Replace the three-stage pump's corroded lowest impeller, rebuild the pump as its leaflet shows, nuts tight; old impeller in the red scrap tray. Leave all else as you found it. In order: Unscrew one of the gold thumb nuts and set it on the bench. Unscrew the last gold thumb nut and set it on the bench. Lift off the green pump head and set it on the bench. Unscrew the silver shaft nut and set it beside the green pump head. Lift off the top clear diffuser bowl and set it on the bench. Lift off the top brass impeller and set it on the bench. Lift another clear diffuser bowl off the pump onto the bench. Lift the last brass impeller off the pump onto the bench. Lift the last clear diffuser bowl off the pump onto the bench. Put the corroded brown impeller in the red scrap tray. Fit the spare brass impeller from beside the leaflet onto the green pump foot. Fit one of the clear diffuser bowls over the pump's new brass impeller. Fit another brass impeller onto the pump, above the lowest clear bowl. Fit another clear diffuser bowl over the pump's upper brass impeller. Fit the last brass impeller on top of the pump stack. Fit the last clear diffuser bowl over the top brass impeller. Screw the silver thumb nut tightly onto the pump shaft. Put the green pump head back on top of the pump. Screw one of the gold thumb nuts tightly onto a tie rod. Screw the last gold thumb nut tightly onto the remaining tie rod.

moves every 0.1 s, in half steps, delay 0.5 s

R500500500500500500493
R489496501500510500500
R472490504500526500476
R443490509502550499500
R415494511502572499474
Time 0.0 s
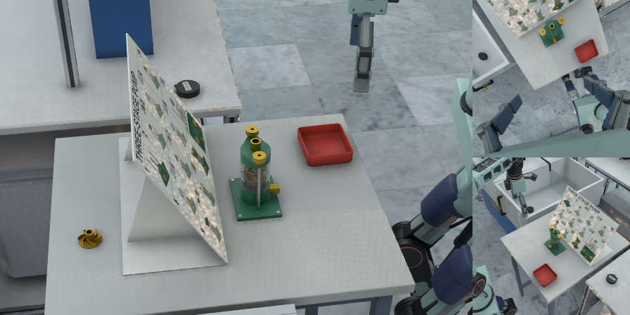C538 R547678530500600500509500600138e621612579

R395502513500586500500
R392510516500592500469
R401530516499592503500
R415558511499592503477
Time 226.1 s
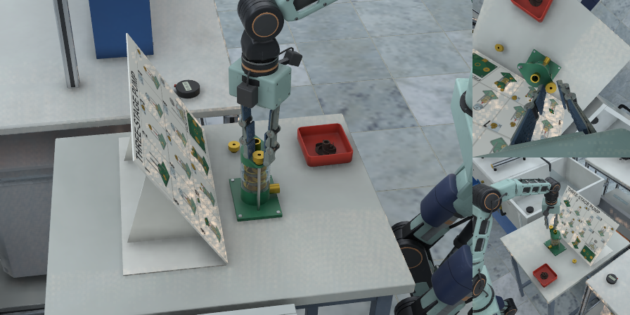C538 R506726535500600500583500445030e587629556

R500500500500394500500
R500500500500392500500
R500500500499390498500
R500500500499392498500
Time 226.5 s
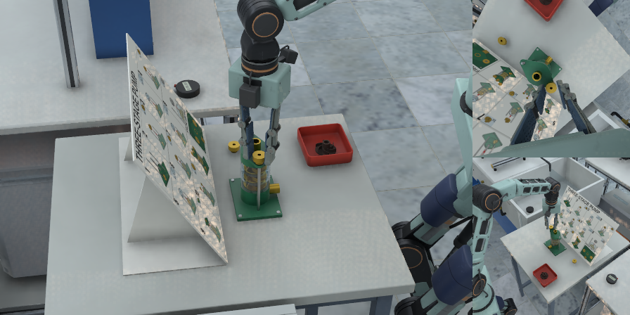C538 R506726536500600500596500471030e587629558

R500500500500392500500
R500498500498390501500
R500498500499390498500
R500500500499392498500
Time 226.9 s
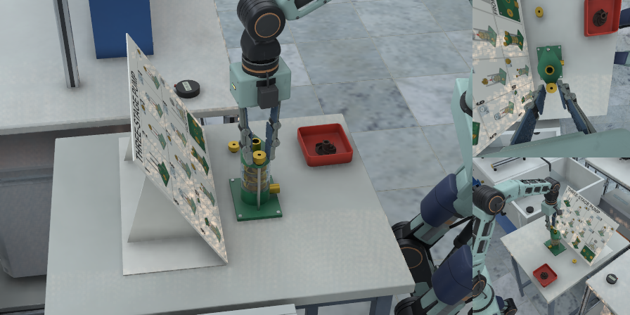C538 R506726536500600501587500550030e585629562

R500502500500392500500
R501500502500390500500
R500498500500390500500
R500500500499390498500
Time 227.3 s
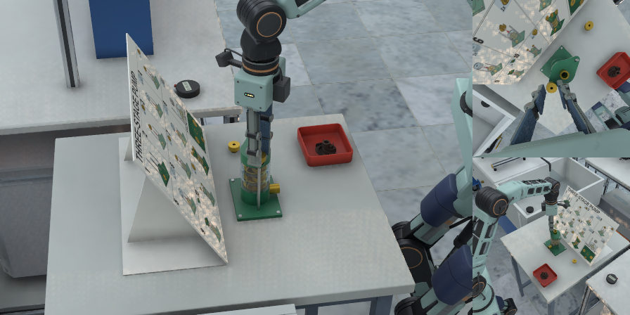C538 R506726536500600500522500598030e583628567

R500500500499392498500
R500500500500392500500e494502515
R500500500500390500500
R502500499499390498500
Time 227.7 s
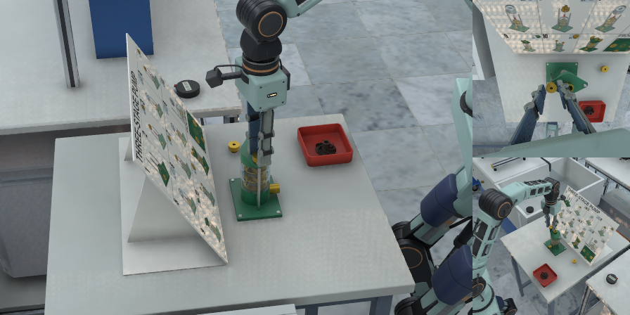C538 R506726536500600501443499582030e582628572

R500500500499392498500
R498500501500392500500
R500500500500390500500
R500500500500390500500
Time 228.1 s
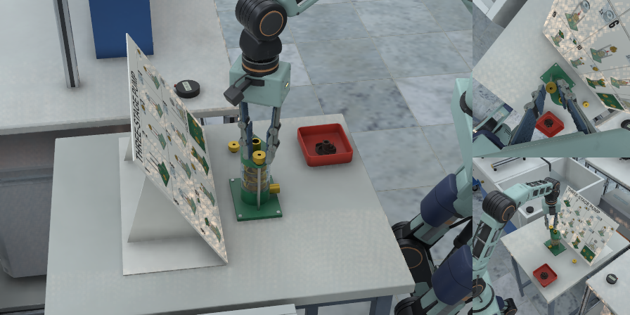C538 R506726536500600500401500513030e580629575

R500500500499394498500
R500500500499400498500
R500500500498416501500
R500500500498448501500
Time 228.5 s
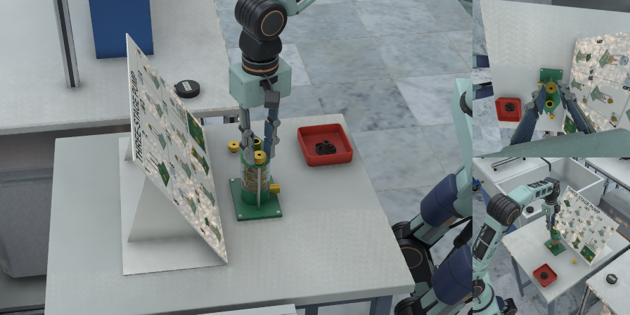C538 R506726536500600501423500436030e578630580

R500500500500482500500
hold
R502500499500502500484
hold
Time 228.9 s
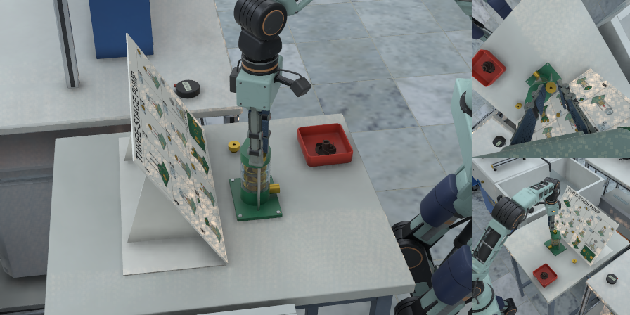C538 R506726536500600500486500401030e575632585

R500502500
hold
hold
hold
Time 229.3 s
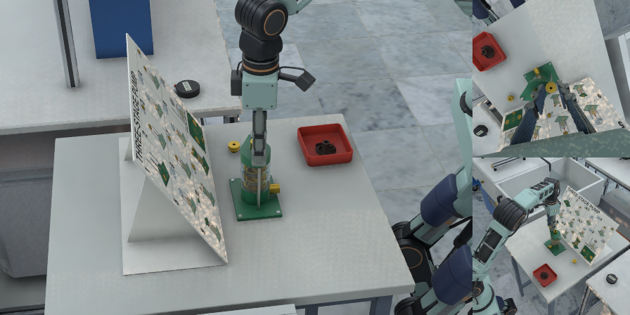C538 R506726536500600500494500400029e575632585

hold
hold
R499502498500538500500
R499502498500578500500
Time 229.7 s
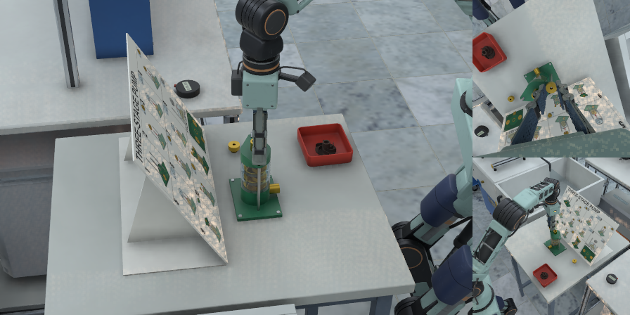C538 R506726536500600500494500400024e575632585

R499502498500598500500
R500502500500606500500
R500502500500610500500
R500502500501608502500
R500502500501610502500
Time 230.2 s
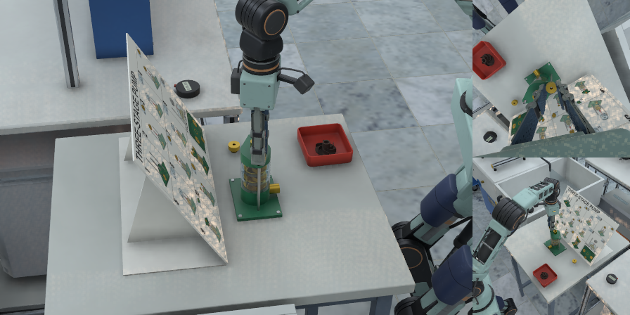C538 R506726536500600500466500406024e576631583

R500502500500610500500
R500502500500610500500
R500502500500610500500
R500502500502608499500
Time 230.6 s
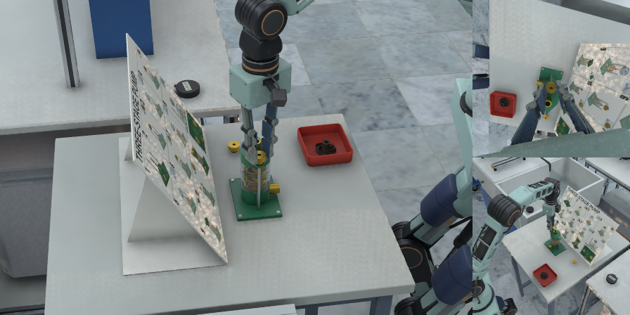C538 R506726536500600500408500460024e578630579

R500502500502610499500
R500502500501610502500
R500502500501608502500
R500502500502608499500
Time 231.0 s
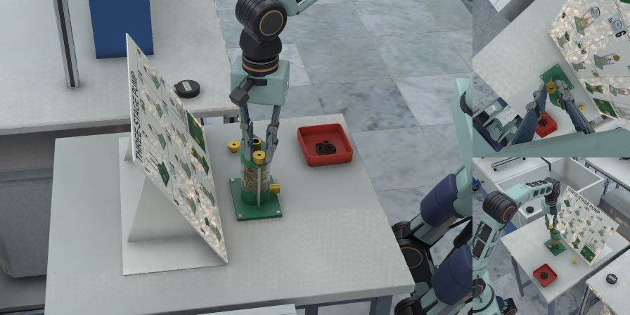C538 R506726536500600500409500541024e581629574

R500502500502610499500
R502502499503608501500
R502502499503610501500
R502502499503610501500
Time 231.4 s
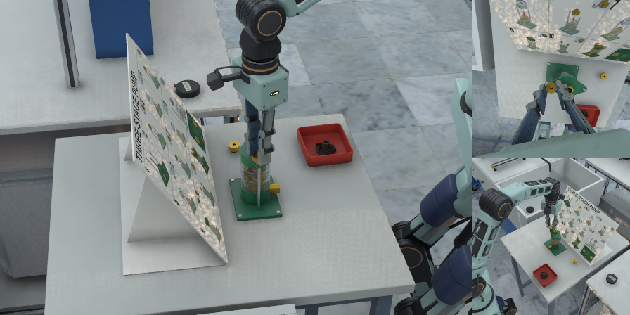C538 R506726536500600500468500595024e582628570

R500502500502610499500
R499502498502608499500
R499502498502608499500
R499502498502608499500
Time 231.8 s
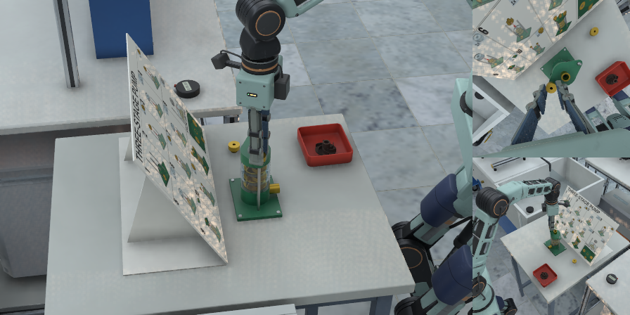C538 R506726536500600500548500588024e584628565

R499504498502606499500
R499504498502598499500
R499504498500586500510
R499502498500552500506
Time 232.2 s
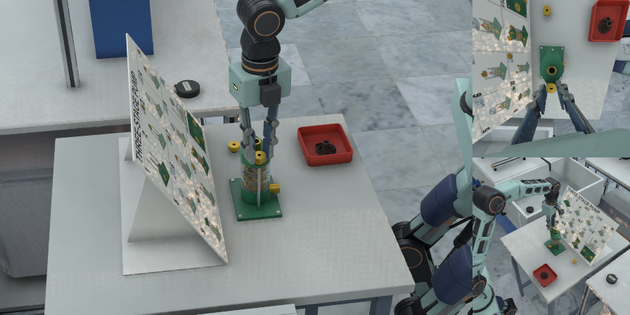C538 R506726536500600500597500523024e586629561

R499502498502518499500
R498500501
R498500501500492500500
R501500502500460500500
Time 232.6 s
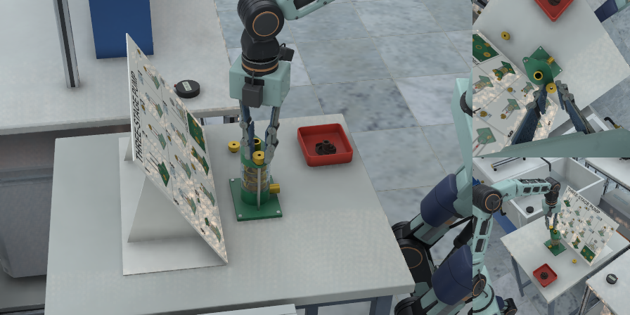C538 R506726536500600500587500451026e587629557

R501500502500424500500
R500498500498402501500
R500498500498394501500
R500500500500394500500
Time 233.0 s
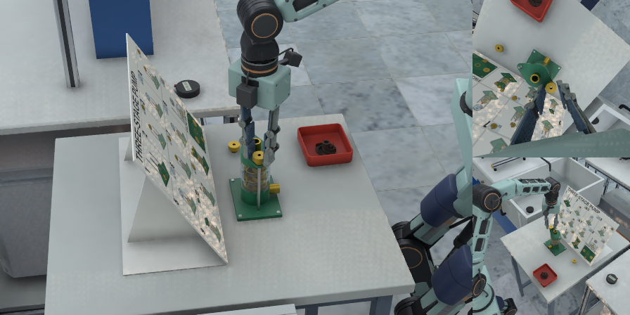C538 R506727536500600500584500446030e587630556

R500502500500392500500
R500500500499390498500
R500498500499392498500
R499500498500392500500
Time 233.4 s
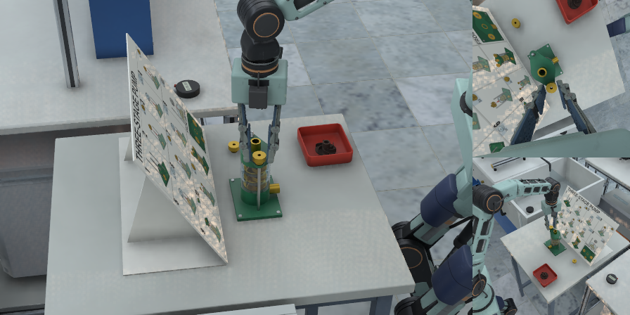C538 R506726536500600500599500511030e586629560

R500500500500392500500
R500500500500392500500
R500500500499392498500
R500500500499392498500
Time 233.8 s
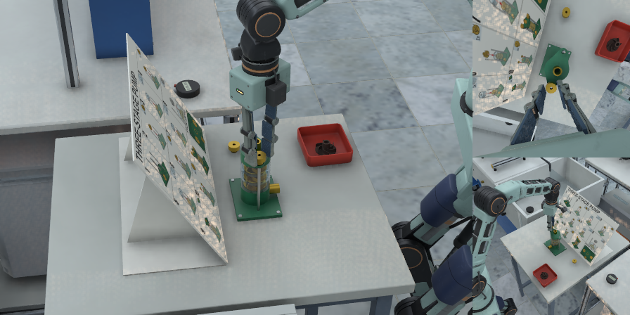C538 R506726536500600500559500581030e584628565

R500500500500390500500
R500500500500392500500
R500500500499392498500
R500500500499392498500
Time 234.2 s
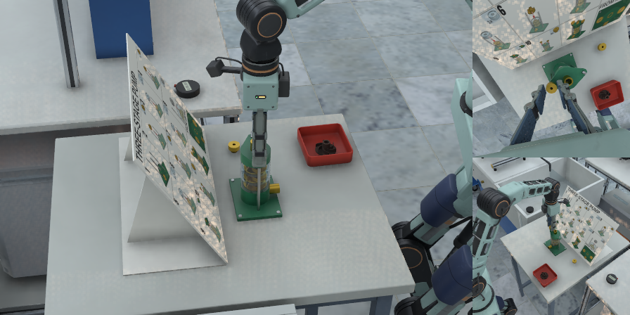C538 R506726536500600500481500598030e582628569

R500500500500390500500
R502500499500390500500
R502500499499390498500
R500500500499390498500
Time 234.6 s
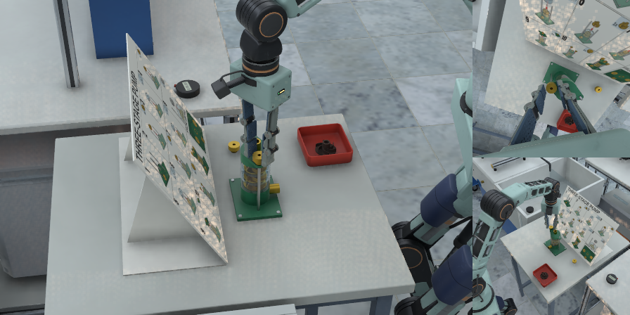C538 R506726536500600500415500553030e580629574

R498500501500390500500
R500500500500392500500
R500500500500394500500e493504516
R500500500499400498500
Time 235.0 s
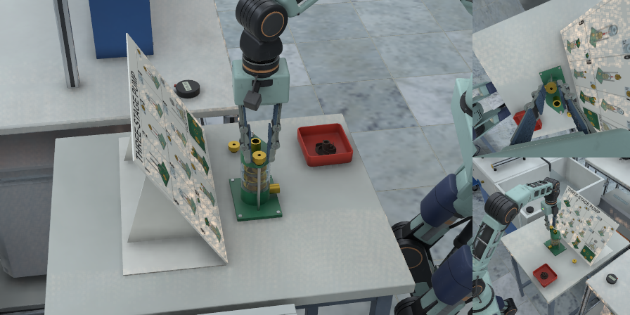C538 R506726536500600500404500473030e578630578

R502500499499414498500
R499500503500450500500
R500500500
R499500498500498500500
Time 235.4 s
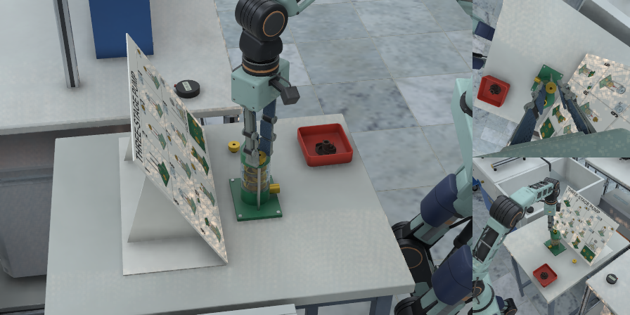C538 R506726536500600501455501411030e576631582

R500500500500500500484
hold
R500500500
hold
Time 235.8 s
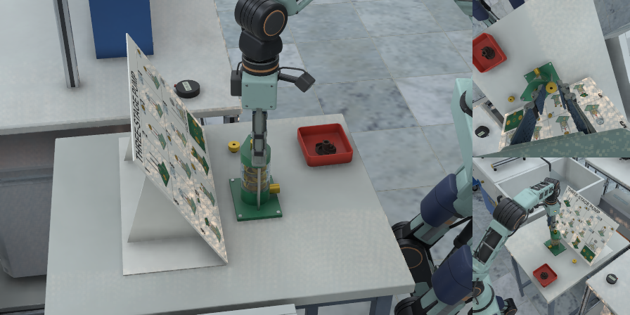C538 R506726536500600501494501400030e575632585

hold
hold
hold
hold
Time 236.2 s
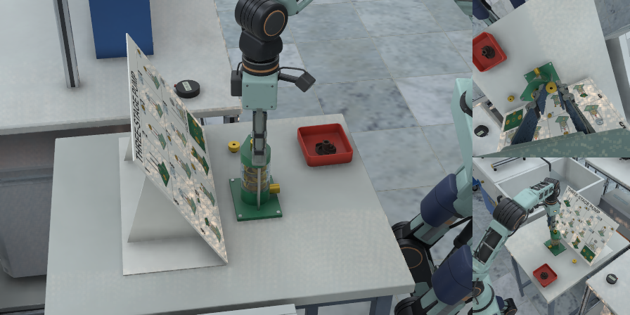C538 R506726536500600501494501400025e575632585

R500500500498538501500
R500500500498576501500
R500502500500592500500
R500502500500600500500
R500502500501602502500
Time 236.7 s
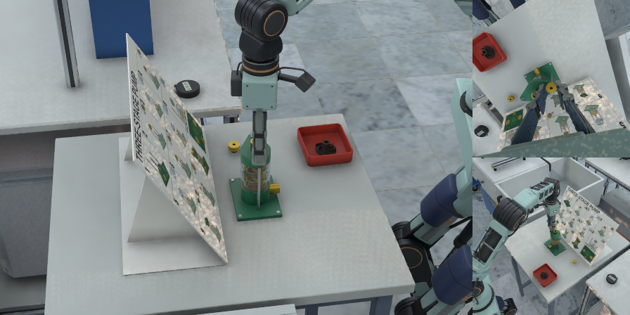C538 R506726536500600501494501400024e575632585

R500502500501604502500
R500502500500604500500
R500502500500604500500
R500502500501602502500
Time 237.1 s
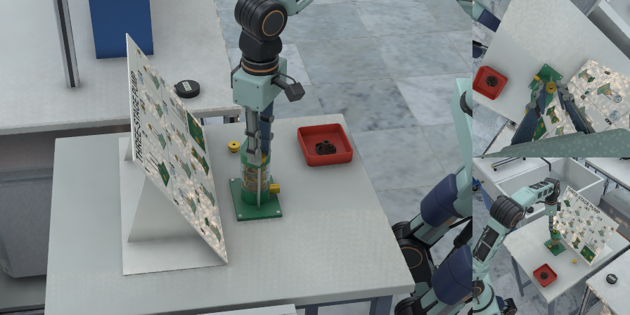C538 R506726536500600500434500424024e577630581

R500502500501604502500
R500502500501604502500
R500502500503604501500
R500502500503602501500
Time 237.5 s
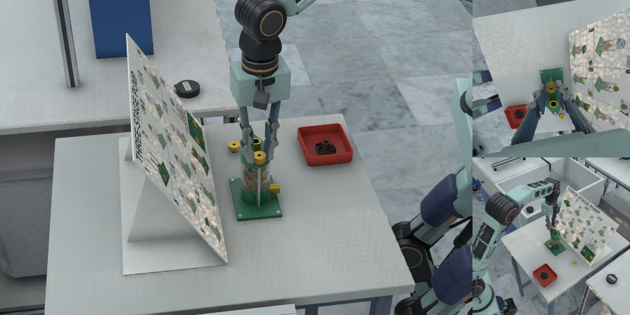C538 R506726536500600500400500493024e579629577

R500502500501602502500
R500502500501604502500
R499502498502602499500
R499502498502594499500
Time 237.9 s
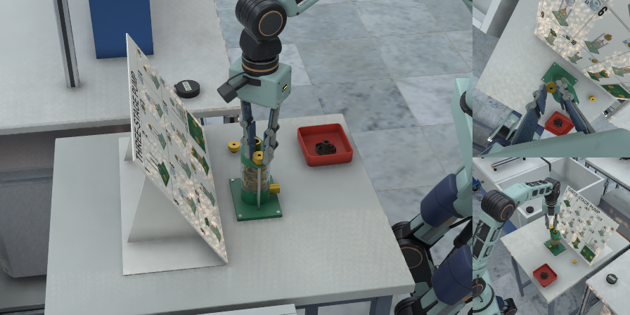C538 R506726536500600500425500566024e581628572

R500502500501580502500
R500502500501548502500
R500502500500516500500
hold
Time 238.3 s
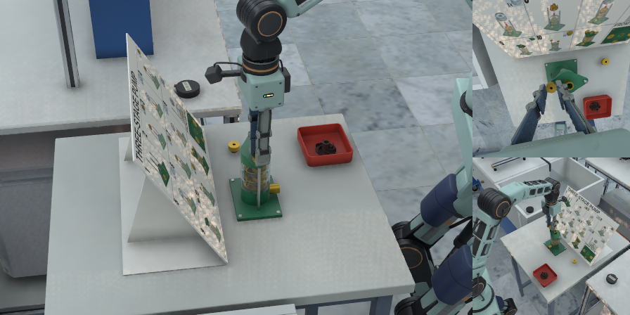C538 R506726536500600500494500600024e583628568

hold
R499502498500500500510
R499502498500500500507
hold
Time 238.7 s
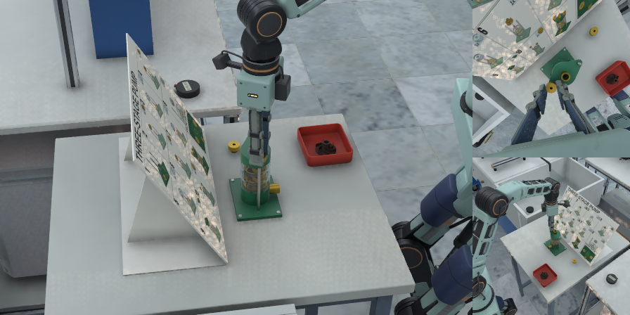C538 R506726536500600500531500595024e584628566

hold
R500488500
R500472500
R499462510500494500500
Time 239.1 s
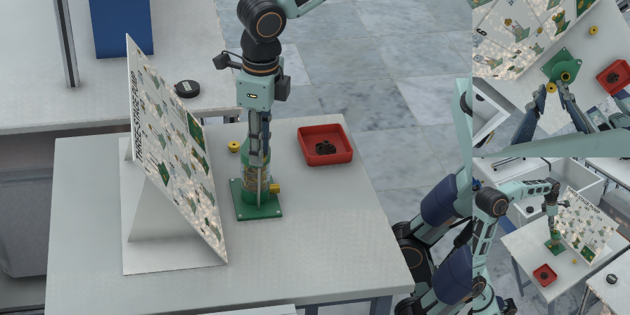C538 R506727536500600500532500595032e584628566

R496464525502484499500
R487474551502472499500
R479486581500456500500
R476494600499446498500
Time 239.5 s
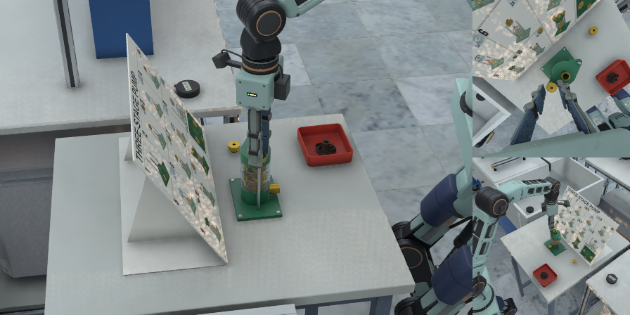C538 R506724536500600500532500595032e585628566

R475498608499442498500
R474506606500442500503
R474518606500442500500
R477540598500442500500
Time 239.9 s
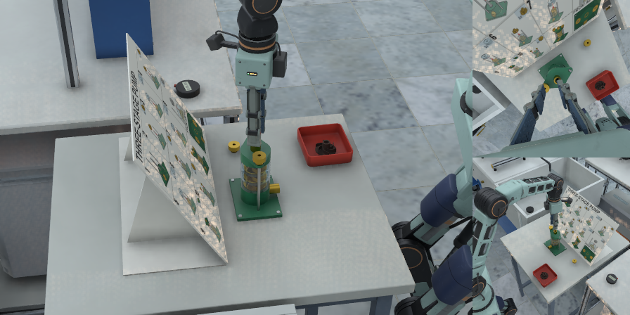C538 R503718547499600501510499599032e585626572

R480564582500440500500
R485584563500440500500
R488594541500444500500
R496594525501448502500
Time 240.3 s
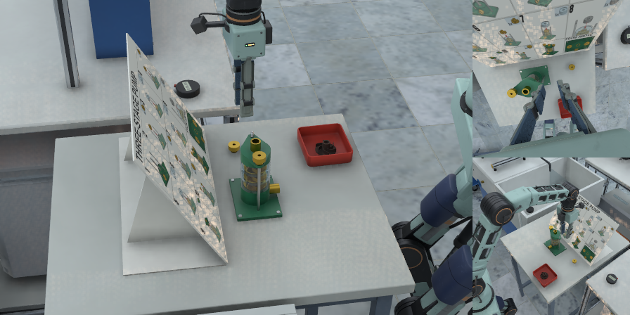C538 R498719570500600500467500594035e582627582

R497582511501456502500
R500560504501468502500
R500538500500484500500
R501520502501494502500
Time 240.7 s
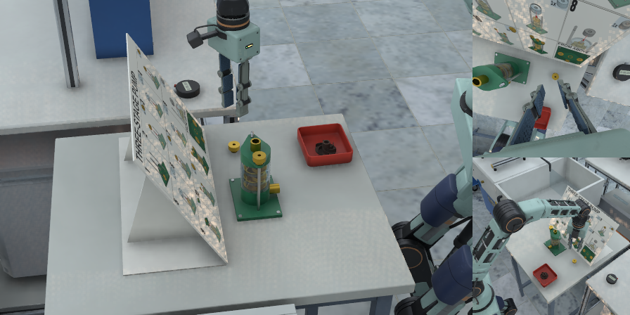C538 R494737585501600500430501571035e575632590

hold
hold
hold
hold
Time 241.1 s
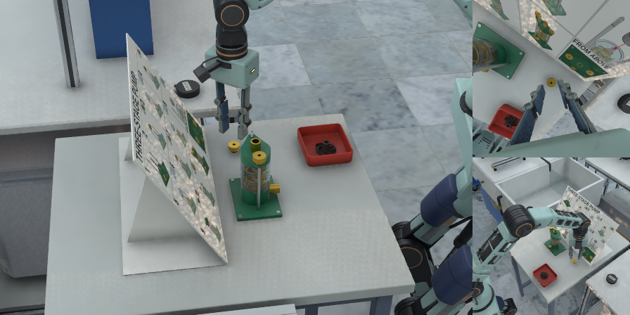C538 R494751586501600500414500552035e570637592

R500510500
R500522500
R500528500
R500524500
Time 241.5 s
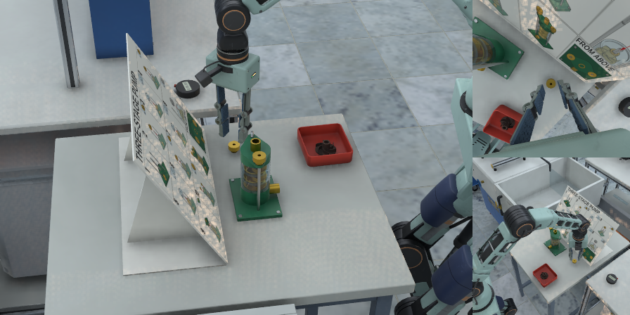C538 R494752587500600501414499551035e570637592

R500520500
R500512500
hold
R500500500
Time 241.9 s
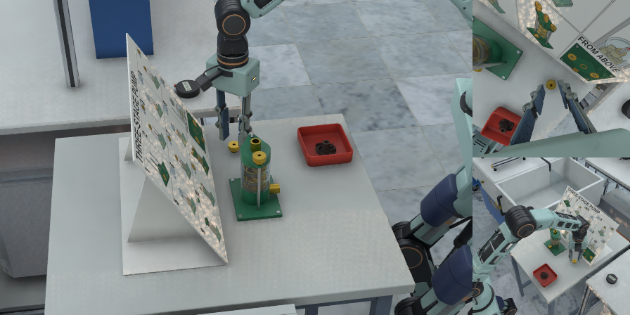C538 R494755587500600501414499551035e568638592

R500500500500500500479
hold
R500502500
hold
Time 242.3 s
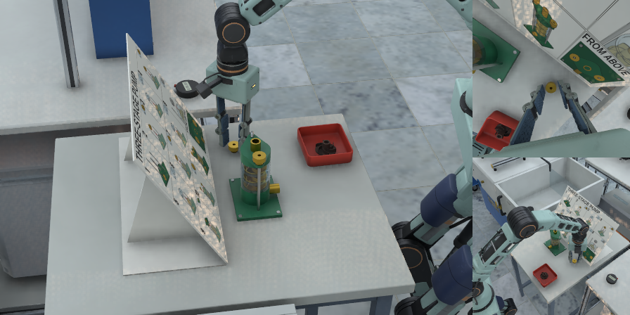C538 R494758587500600501414499551035e567639592

hold
hold
hold
hold
R500484500500492500500
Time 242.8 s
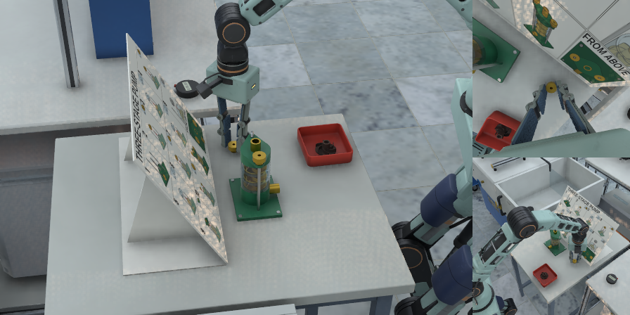C538 R494758587500600501414499551025e567639592

R500464500500482500500
R499434498500458500500
R500414496499434498500
R501402493499420498500
